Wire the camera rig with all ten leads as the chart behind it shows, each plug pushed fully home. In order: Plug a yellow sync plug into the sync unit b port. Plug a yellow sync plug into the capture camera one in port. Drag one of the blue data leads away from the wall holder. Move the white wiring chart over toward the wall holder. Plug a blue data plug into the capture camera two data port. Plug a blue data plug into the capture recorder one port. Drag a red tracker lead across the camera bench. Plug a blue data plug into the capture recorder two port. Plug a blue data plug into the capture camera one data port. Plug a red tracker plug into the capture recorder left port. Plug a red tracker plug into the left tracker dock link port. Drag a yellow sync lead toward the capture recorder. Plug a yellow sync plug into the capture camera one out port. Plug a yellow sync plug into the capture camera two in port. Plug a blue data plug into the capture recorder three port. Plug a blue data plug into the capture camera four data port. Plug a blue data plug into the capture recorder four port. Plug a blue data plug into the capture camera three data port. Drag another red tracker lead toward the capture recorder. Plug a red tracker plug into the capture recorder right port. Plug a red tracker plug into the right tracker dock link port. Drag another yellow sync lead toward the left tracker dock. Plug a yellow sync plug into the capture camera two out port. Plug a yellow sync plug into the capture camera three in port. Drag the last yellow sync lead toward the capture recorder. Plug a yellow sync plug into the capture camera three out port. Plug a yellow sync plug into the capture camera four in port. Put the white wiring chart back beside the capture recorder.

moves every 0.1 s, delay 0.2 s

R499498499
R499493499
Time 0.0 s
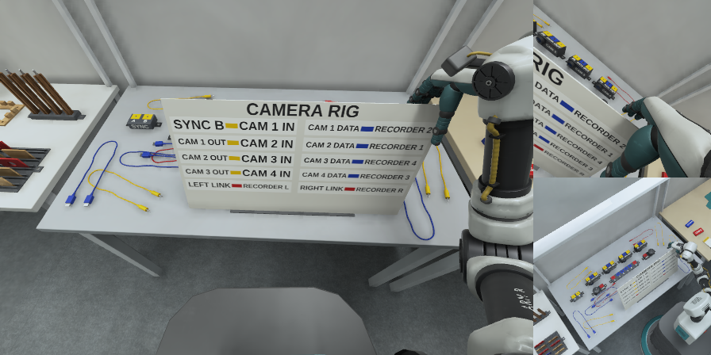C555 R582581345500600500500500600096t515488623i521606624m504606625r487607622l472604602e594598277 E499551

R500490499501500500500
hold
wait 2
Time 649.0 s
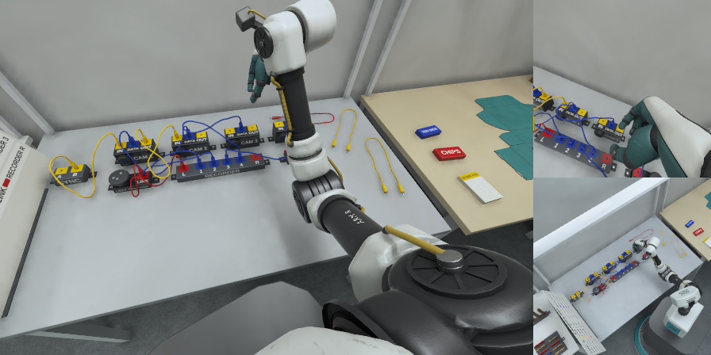C553 R494583381467594493480500598016t515525624i515568626m506543574r490540566l479539559e530603317 E471550

hold
B499496502
B496490507
B493482512
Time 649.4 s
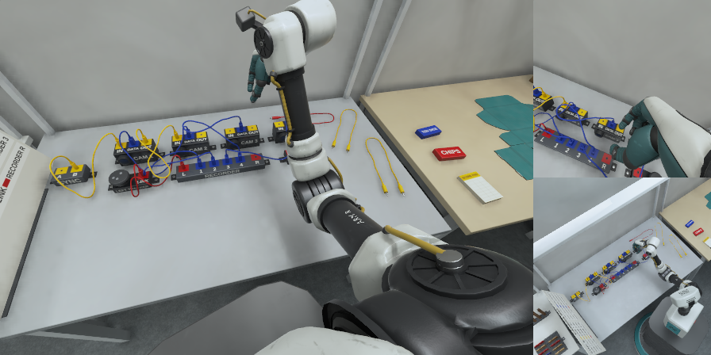C553 R494583381467594493480500598016t515525624i515568626m506543574r490540566l479539559e531603317 E471550

B490475516
B487469520
B485463524
B484459527
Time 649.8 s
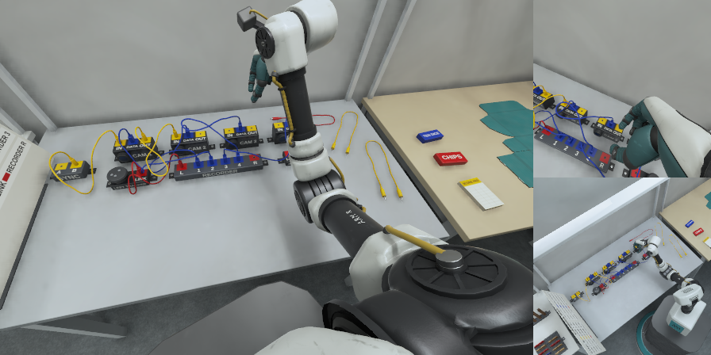C553 R495583381467594493480500598016t515525624i515568626m506543574r490540566l479539559e532603317 E471550

B483456529
B482455530
B482453530
B482454529
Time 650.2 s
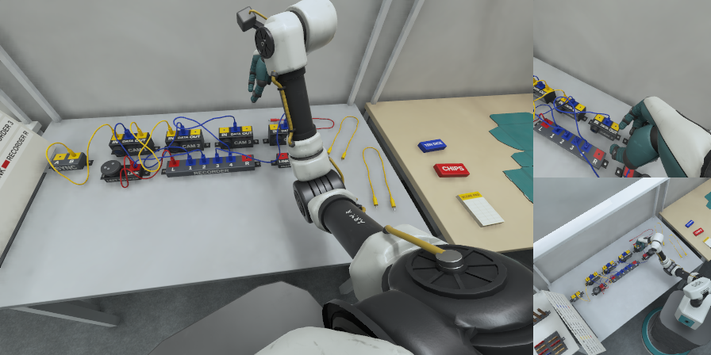C553 R494583382467594493480500598016t515525624i515568626m506543574r490540566l479539559e531603317 E471550

B483456529
B484460527
B486464524
B488469520
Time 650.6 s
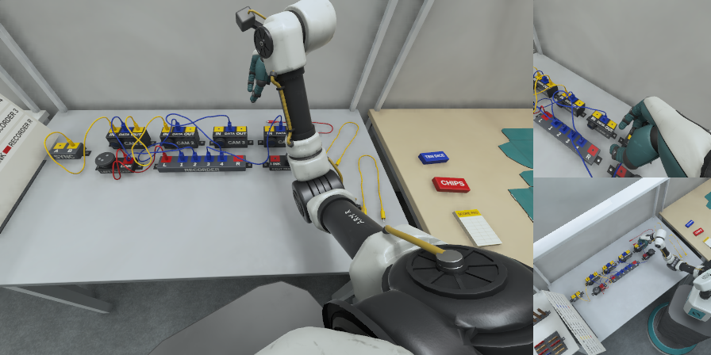C553 R494583382466594493480500598016t515525624i515568626m506543574r490540566l479539559e529603317 E471550

B490475516
B493482511
B496490507
hold
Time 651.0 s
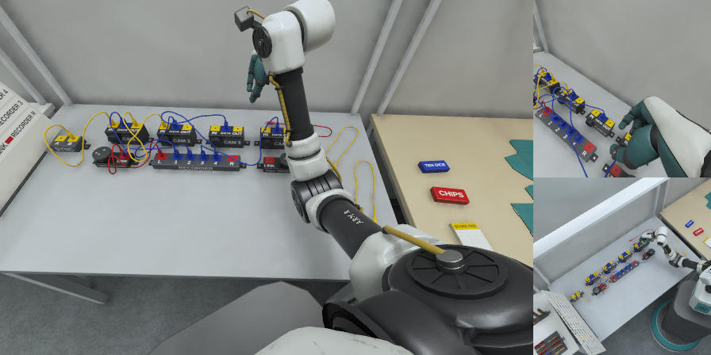C553 R493583381466594493480500598016t515525624i515568626m506543574r490540566l479539559e528603317 E471550

hold
hold
hold
hold
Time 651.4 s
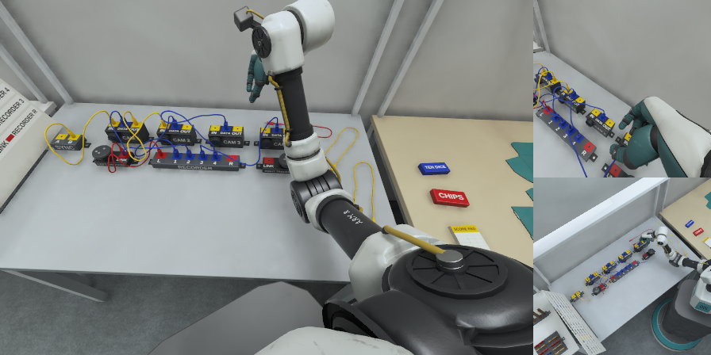C553 R494583381467594493480500598016t515525624i515568626m506543574r490540566l479539559e530603317 E471550

hold
hold
hold
R499498498
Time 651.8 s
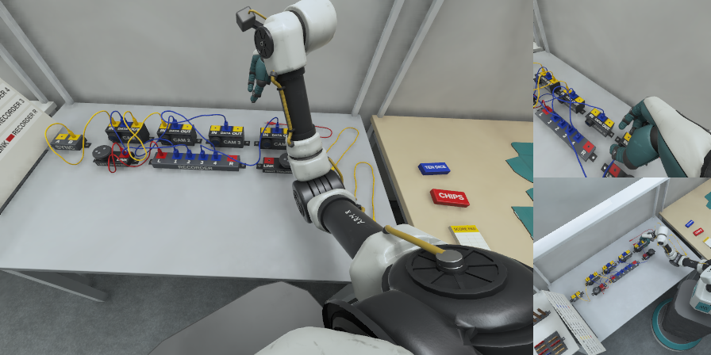C553 R494583381467594493480500598016t515525624i515568626m506543574r490540566l479539559e530603317 E471550

Rt500498501i500504501
Rt499488502i499515502
Rt499475501i499527500
Rt500469498i500530497
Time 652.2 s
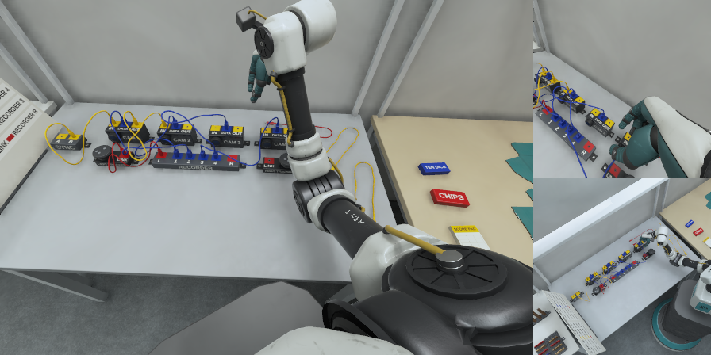C553 R494583381467594493480500598023t515521625i515574627m506544574r490540566l479539559e530603317 E471550

Rt501476496i501521496
Rt501487497
hold
Rt500498500
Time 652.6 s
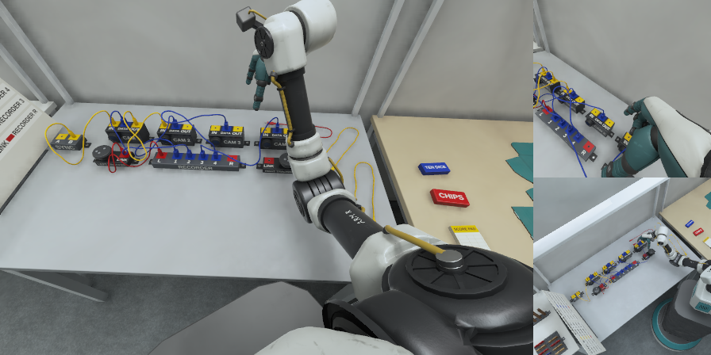C553 R494583381467594493480500598069t515490623i515605624m506544574r490540566l479539559e530603317 E471550

hold
hold
hold
hold
R508505503501499498500t500505501i500490502
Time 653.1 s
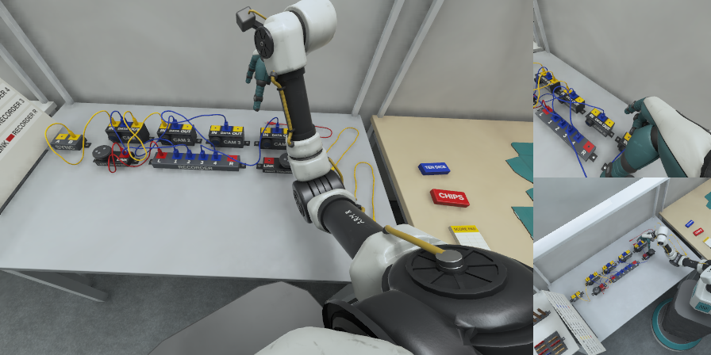C553 R494583381467594493480500598072t515488623i515605623m506544574r490540566l479539559e530603317 E471550

R517513508502498495500t500511501i500481497
R529523515503496492500t500512501i500484495
R536529519504495490500t500511498i500486484
R543534522505495488500t500511492i501489486
R546538524506494487500t500513485i501489491
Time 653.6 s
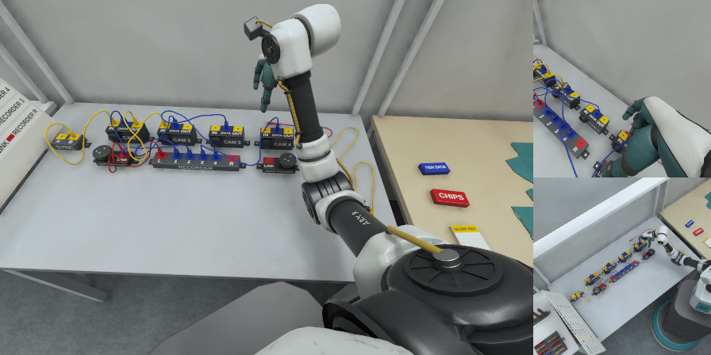C553 R502590386474596494477499597050t515500624i515586620m506544574r490540566l479539559e542605316 E471550

R548539525506494486500t500510485i501490497
R548540525506494486500t501511490i502488500
R548539525506494486500t501511496i501490500
R548539525506494486500t501510499i500495500
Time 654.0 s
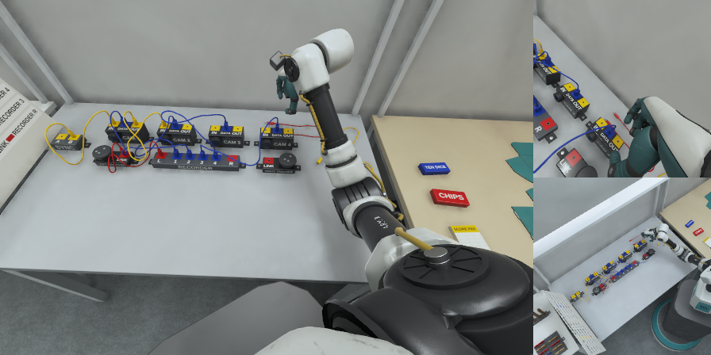C553 R521605395491600499469498595027t516515609i517571608m506544574r490540566l479539559e557605313 E471550

R549539525506494486500t501509500i500497500
R548539525506494486500t501506500
R548540525507494486500t500500499i500497499
R547540524506494487500t500503497i501492496m500500498r500500498l500500499
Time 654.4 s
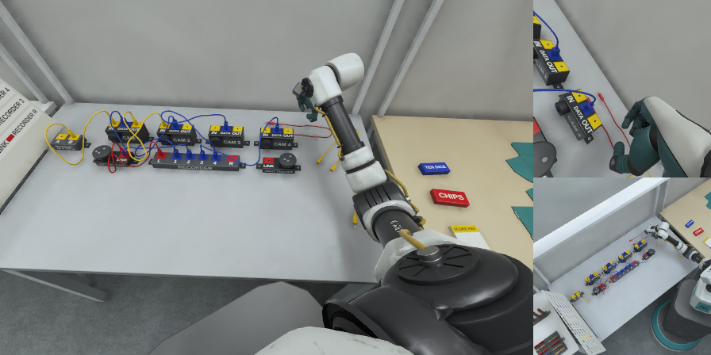C553 R540621405509599506461498592011t517528607i518563608m506544574r490540566l479539559e565605310 E471550

R545537522506494487500t500502500i500500499m499500500r500500501l500500501
R540532520505495488500t500501500i500499500m499500500r500500501l500500501
R531525516505496491500t500501501i499504502m500500501
R522518511504497493500
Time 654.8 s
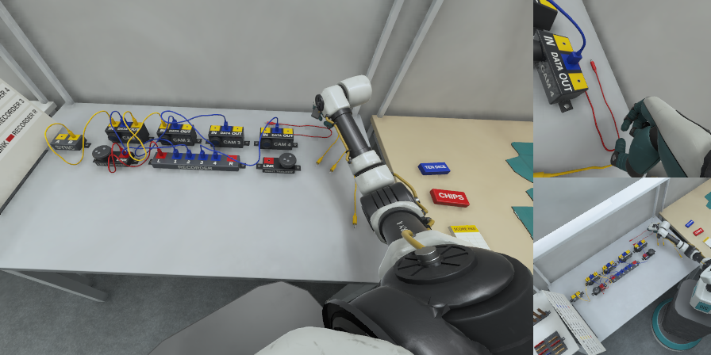C553 R559636415525596514453499588006t517531606i518559606m506543574r490540566l479539560e566604310 E471550

R511508506
hold
R499498499
hold
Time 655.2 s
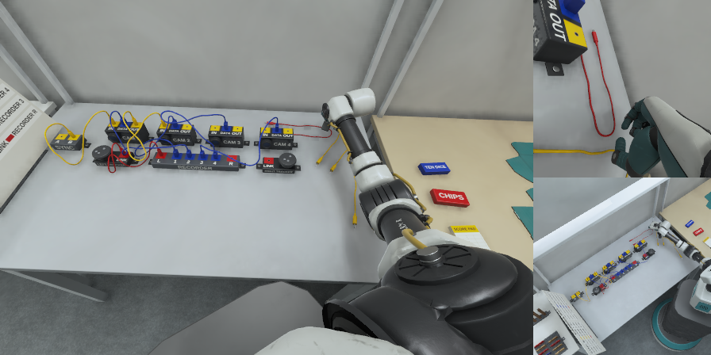C553 R567643420532593519450500586006t517532606i518562608m506543574r490540566l479539560e565603311 E471550

hold
R500507499500497500500
R500518499500494500500
R500525498500493500500
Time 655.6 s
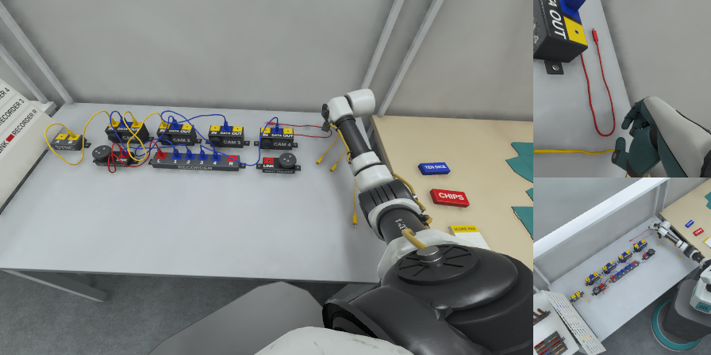C553 R567643420532593519450500586006t517532606i518562608m506543574r490540566l479539560e565604311 E471550

R499525498500493500500
R499520498
R499514499
R499506499
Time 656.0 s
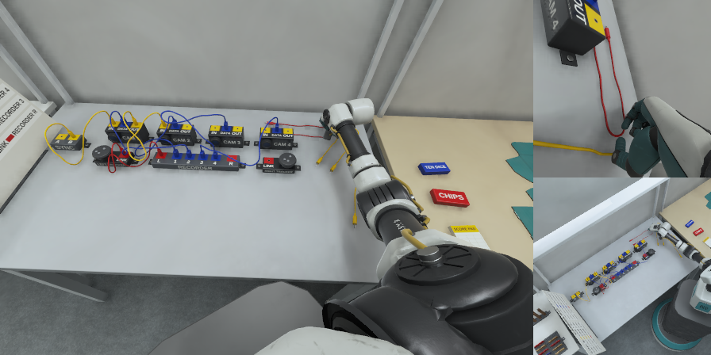C553 R567653420531593522442500582006t517532606i518562608m506543574r490540566l479539560e563604311 E471550

hold
hold
R500500498t500505500i500496501
hold
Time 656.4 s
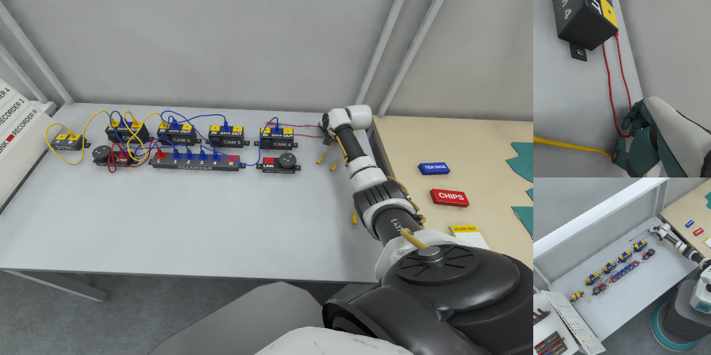C553 R567656420530593522442500581006t517532606i518562607m506543574r490540566l479539560e562604311 E471550

Ri500495500
Ri500495500
Ri500495500
Rt500501500i500496501
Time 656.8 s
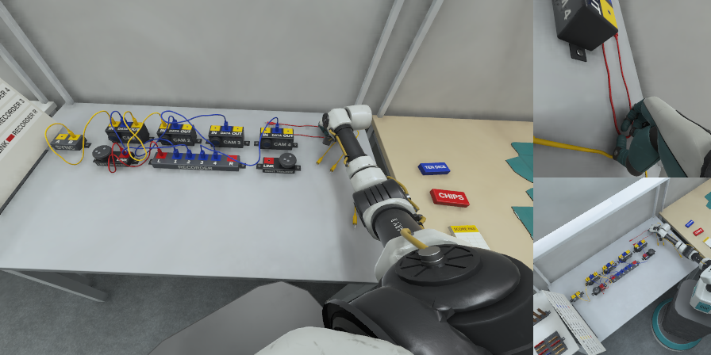C553 R567656420530593522442500581000t517537606i519557607m506543574r490540566l479539560e562604311 E471550

Rt500502500i500496500
Rt500504500
Rt500504500i500498500
Rt500504500i500496500
Rt501504500
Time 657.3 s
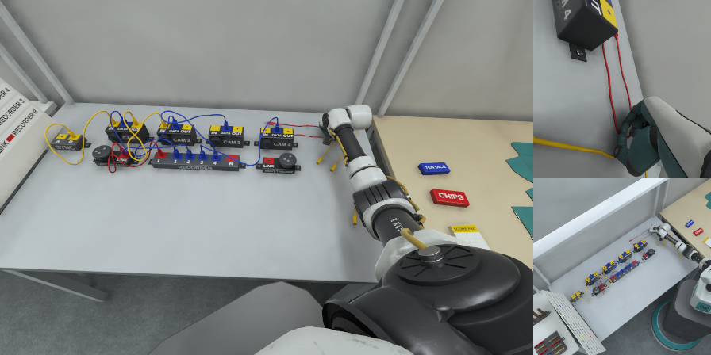C553 R567655420530593522442500581000t517539606i519552607m506543574r490540566l479539560e563604312 E471550

Rt501502499i500499500l500500499
Rt501506496i501495497m500500498r500500498l500500498
Rt502510494i502492495m500500497r500500497l501500497
R500500498t502511493i502490494m500500497r500500497
R500498497m500500497r500500497l501501497
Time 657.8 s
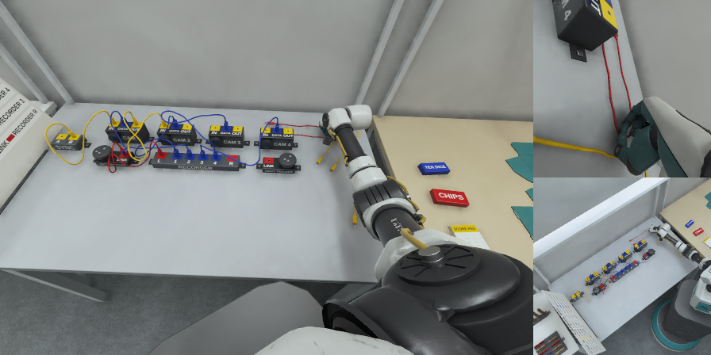C553 R567655420530593522442500581000t517540607i519552608m506543573r490540565l478539559e563604312 E471550

R500496497m500500497r500500497
R501492498m500500497r500500497l500500498
R500488499t501509494i501492495m500500497r500500497l500500498
R499486498t501507496i501494497m500500497l500500498
